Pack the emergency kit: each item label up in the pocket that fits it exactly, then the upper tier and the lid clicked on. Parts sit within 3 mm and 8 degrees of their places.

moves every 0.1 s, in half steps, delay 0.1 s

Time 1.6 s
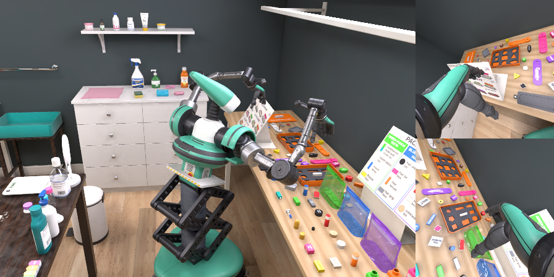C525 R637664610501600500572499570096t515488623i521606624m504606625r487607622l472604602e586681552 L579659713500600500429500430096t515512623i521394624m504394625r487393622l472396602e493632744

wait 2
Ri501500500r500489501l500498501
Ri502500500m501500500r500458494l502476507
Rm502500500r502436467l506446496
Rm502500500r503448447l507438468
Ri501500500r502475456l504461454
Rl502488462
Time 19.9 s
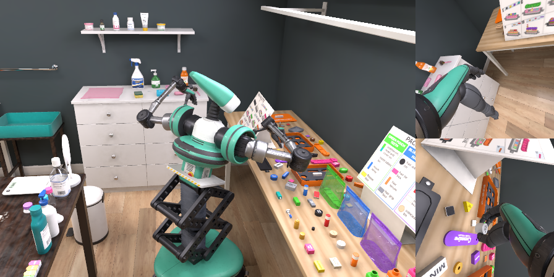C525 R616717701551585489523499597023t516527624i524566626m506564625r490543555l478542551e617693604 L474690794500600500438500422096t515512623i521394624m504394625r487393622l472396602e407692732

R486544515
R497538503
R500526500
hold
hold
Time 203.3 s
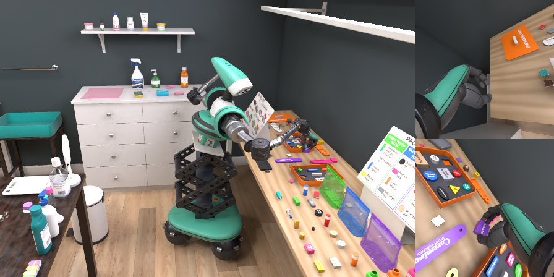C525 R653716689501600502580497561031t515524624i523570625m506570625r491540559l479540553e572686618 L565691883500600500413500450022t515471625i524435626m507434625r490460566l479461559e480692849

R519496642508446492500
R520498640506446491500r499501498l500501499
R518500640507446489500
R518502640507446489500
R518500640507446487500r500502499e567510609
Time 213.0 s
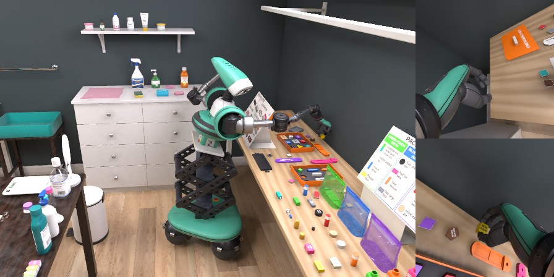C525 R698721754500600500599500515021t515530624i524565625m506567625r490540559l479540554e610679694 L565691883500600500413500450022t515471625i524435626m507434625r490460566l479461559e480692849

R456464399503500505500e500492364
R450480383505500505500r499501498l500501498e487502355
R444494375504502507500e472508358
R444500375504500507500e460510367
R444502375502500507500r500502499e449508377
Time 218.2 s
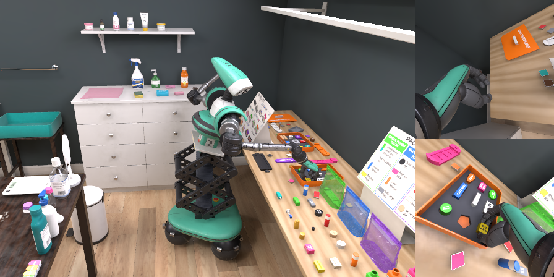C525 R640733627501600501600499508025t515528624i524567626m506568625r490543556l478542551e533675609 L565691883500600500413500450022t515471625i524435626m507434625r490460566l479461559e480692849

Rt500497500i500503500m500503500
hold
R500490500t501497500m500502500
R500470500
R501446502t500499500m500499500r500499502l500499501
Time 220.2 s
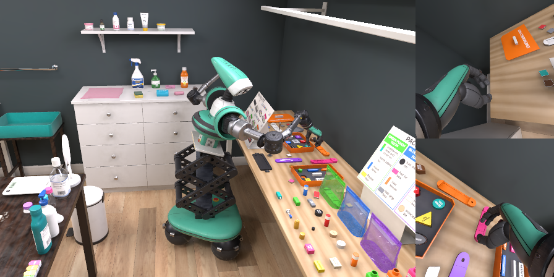C525 R666715702500600500600500505031t515524624i524569625m506570625r490540566l478539559e588682630 L565691883500600500413500450022t515471625i524435626m507434625r490460566l479461559e480692849

R545500630500502500500e576498611
R547500631e565496616
R547500631500502498500e553492624
R547498631
R545498628
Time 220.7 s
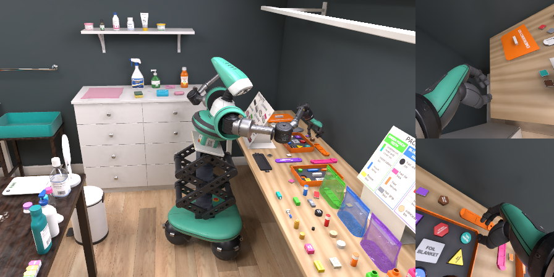C525 R678715735499600500600501503031t515524624i524569625m506570625r490540566l478539559e607680659 L565690883500600500413500450022t515471625i524435626m507434625r490460566l479461559e480692849

R543502621499502498500
R540504608
R533510592
R527516568
R517526541e488498557
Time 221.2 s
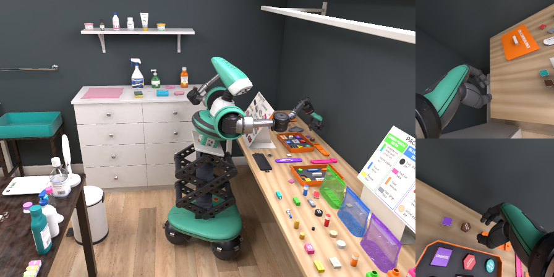C525 R687717763499600499600501502031t515524624i524569625m506570625r490540566l478539559e610678693 L565691883500600500413500450022t515471625i524435626m507434625r490460566l479461559e480692849

R510532519e494500525
R507530504e499502504
R504522499e501504496
hold
R500502498
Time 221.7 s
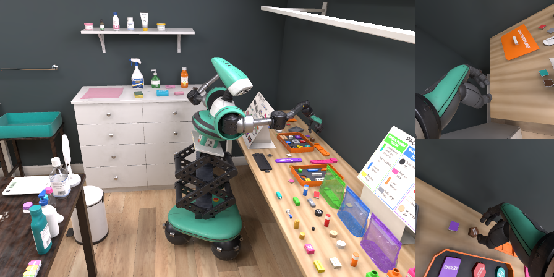C525 R689723767500600499600500502031t515524624i524569625m506570625r490540566l478539559e608679701 L565691883500600500413500450022t515471625i524435626m507434625r490460566l479461559e480692849

hold
hold
R500510500500502500500t500497500i500504500m500503500
R498522501500504500500t500495500i500505500m500505500
R498534501500506500500i500505500
R498540501500506500500
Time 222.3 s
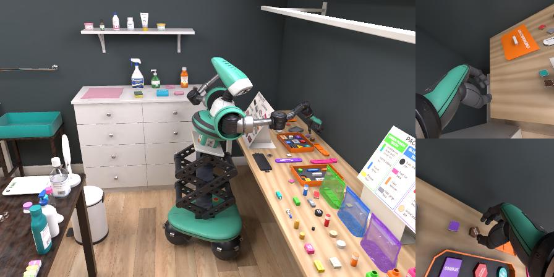C525 R688725767500600500600500501035t515522624i524572625m506572625r490540566l478539559e608680701 L565691883500600500413500450022t515471625i524435626m507434625r490460566l479461559e480692849

R498540501
R498534501
R500522500
R500516500
hold
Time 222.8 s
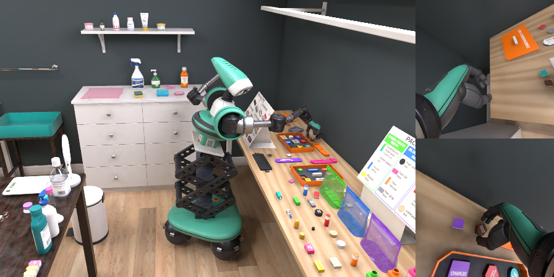C525 R688734767500600500600500498041t515519624i524575625m506575625r490540566l478539559e608684702 L565691883500600500413500450022t515471625i524435626m507434625r490460566l479461559e480692849

hold
hold
Rt500503500i500497500m500498500
Rt500508500i500491500m500492500
Rt500512500i500488500m500488500
Rt500508500i500492500m500491500
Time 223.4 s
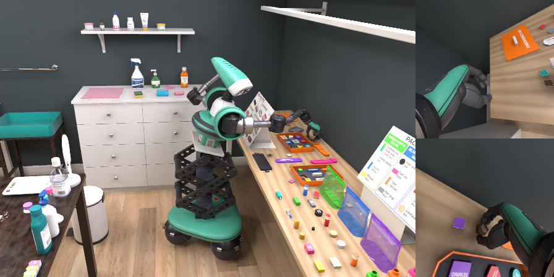C525 R688735767500600500600500498031t515524624i524569626m506570625r490540566l478539559e608684703 L565691883500600500413500450022t515471625i524435626m507434625r490460566l479461559e480692849

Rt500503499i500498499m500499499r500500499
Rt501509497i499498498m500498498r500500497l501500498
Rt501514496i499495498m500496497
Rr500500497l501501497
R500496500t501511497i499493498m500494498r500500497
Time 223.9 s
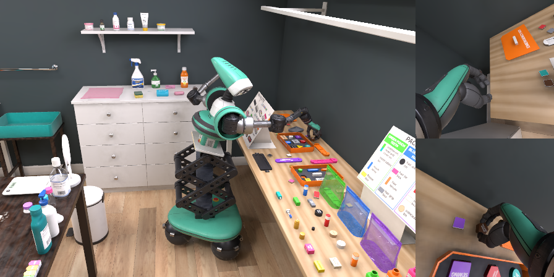C525 R688735767500600499600500498023t515529624i524566625m506567625r490540564l479539557e608684703 L565691883500600500413500450022t515471625i524435626m507434625r490460566l479461559e480692849

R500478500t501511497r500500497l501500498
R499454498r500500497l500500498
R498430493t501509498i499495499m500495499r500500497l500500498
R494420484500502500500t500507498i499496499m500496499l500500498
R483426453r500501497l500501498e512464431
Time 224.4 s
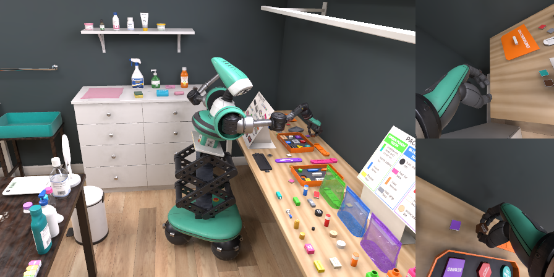C525 R688725767500600500600500498023t515528624i524566625m506567625r490540559l479540554e608681701 L565691883500600500413500450022t515471625i524435626m507434625r490460566l479461559e480692849

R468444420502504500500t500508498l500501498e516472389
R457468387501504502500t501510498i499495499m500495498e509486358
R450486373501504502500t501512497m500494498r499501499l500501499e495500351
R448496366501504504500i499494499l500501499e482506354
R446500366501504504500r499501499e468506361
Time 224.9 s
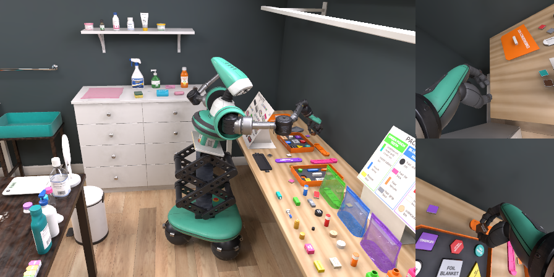C525 R679715743501600501600499495023t515528624i524566625m506567625r490541557l478541552e610676674 L565691883500600500413500450022t515471625i524435626m507434625r490460566l479461559e480692849

R446502366499506504500r500502499e455506370
R446500366499506504500e443506377
R446500366501504504500e431506383
R448502366501504504500e422504389
R448502366501504504500
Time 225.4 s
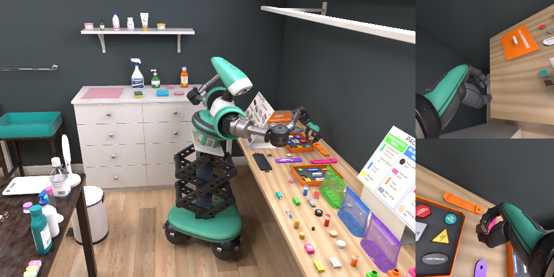C525 R666715710500600502600500491023t515528624i524565625m506567625r490543556l478542551e598677641 L565691883500600500413500450022t515471625i524435626m507434625r490460566l479461559e480692849

R448502366499506504500
R448500366
R446500366501504502500
R448500366501504502500
R448502366501506502500
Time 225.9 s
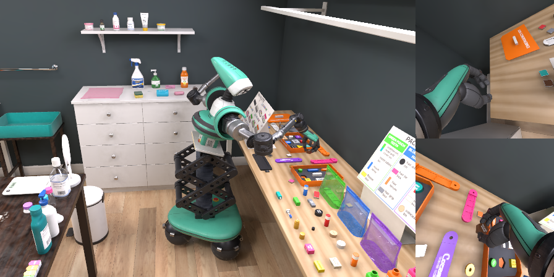C525 R652715676499600502599502487023t515528624i524565625m506567625r490543556l478542551e573678618 L565691883500600500413500450022t515471625i524435626m507434625r490460566l479461559e480692849

R450502373
R453504380501504502500
R459508396500504502500
R465516414500504502500e430500493
R477530443e451506497
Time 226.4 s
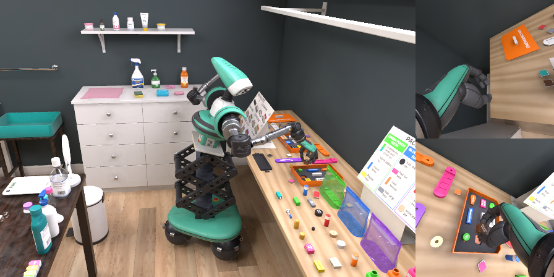C525 R641716646498600503598503483023t515528624i524565625m506567625r490543556l478542551e544677609 L565691883500600500413500450022t515471625i524435626m507434625r490460566l479461559e480692849

R487538468
R495536486
R497530495
R500516500500502500500
hold
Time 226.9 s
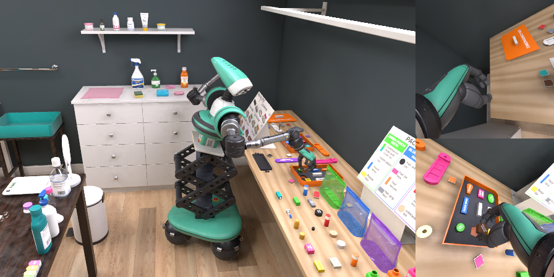C525 R638724640497600503598503482023t515528624i524565625m506567625r490543556l478542551e537677609 L565691883500600500413500450022t515471625i524435626m507434625r490460566l479461559e480692849

hold
hold
R500506500500502500500
R500512500500504500500
R500518498502506500500
R500522498502506499500
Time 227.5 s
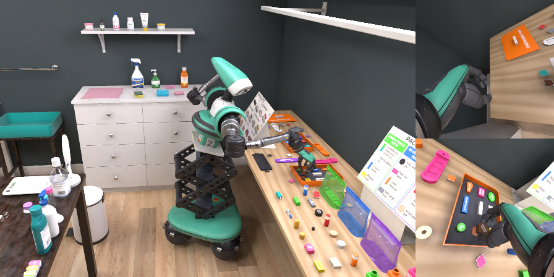C525 R639726640497600503598503480023t515528624i524565625m506567625r490543556l478542551e537677609 L565691883500600500413500450022t515471625i524435626m507434625r490460566l479461559e480692849

R500524498
R500522500
R500518500
R500514500
R500510498
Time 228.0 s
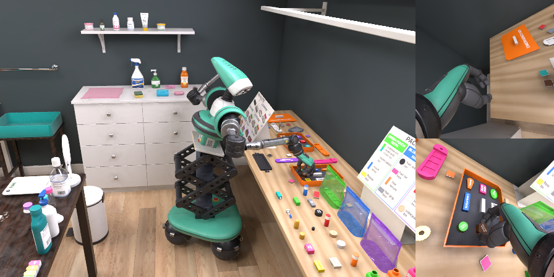C525 R639732640498600504597503478023t515528624i524565625m506567625r490543556l478542551e537677609 L565691883500600500413500450022t515471625i524435626m507434625r490460566l479461559e480692849

hold
R500502500497502497500
R500502502493502496500t501510498i499495499m500496499
R498502501493500496500t501508498i499496499
hold
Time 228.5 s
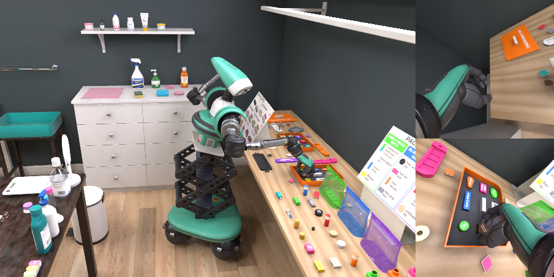C525 R639733640499600502597501477023t515528624i524565625m506567625r490543556l478542551e537677609 L565691883500600500413500450022t515471625i524435626m507434625r490460566l479461559e480692849

Rm500496499
hold
hold
Rt501504499i500498499m500498499
Rt500499500i500499500m500500499
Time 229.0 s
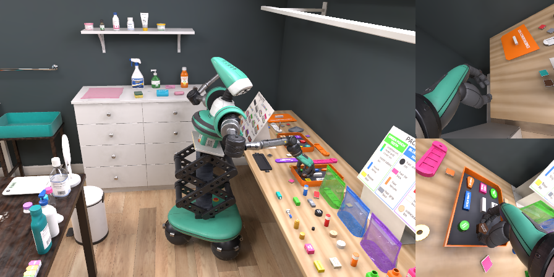C525 R639733640500600500597500477023t515528624i524565625m506567625r490543556l478542551e537677609 L565691883500600500413500450022t515471625i524435626m507434625r490460566l479461559e480692849

Ri500501500m500501500
Rt500499500i500502500m500502500
Rt500498500i500503500m500503500
Ri500503500
hold
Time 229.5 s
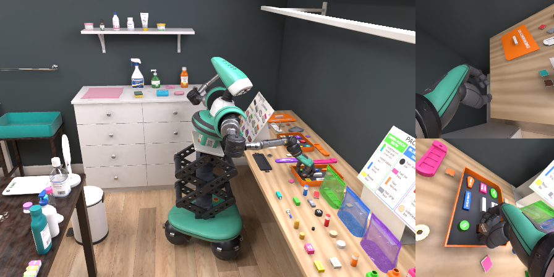C525 R639733640500600500597500477028t515525624i524568625m506570625r490543556l478542551e537677609 L565691883500600500413500450022t515471625i524435626m507434625r490460566l479461559e480692849

hold
R500490500
R500472500m500499500
R502448500i500501500r500498502l500499502
R502432500500504500500t500499500m500500501r500499504l501498503
R508430502500514500500r500497504l501498506
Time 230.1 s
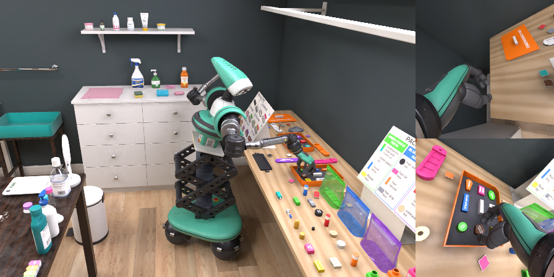C525 R639728640500600500597500477030t515524624i524569625m506570625r490543556l478542551e537677609 L565691883500600500413500450022t515471625i524435626m507434625r490460566l479461559e480692849

R516444502500526500500r500499506l500499503
R524462504500540500500r500499503
R530476503500552502500r500500502l500500502
R534488504500560502500r500500502
R535496506498564501500
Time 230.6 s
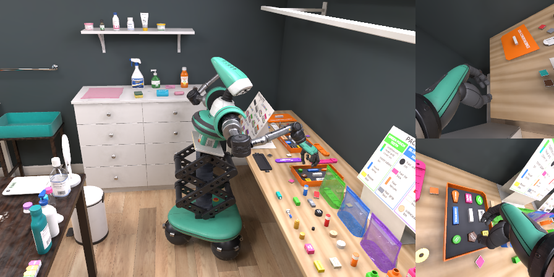C525 R643715640500600501588500453032t515524624i524570625m506571626r490540563l478540556e546677609 L565691883500600500413500450022t515471625i524435626m507434625r490460566l479461559e480692849

R535498506498564500500r500500502l500500502
R536500505498564500500r500500502
R534502504498562501500e586500535
R532502506498558501500l501500501
R530500505496552499500l501499501
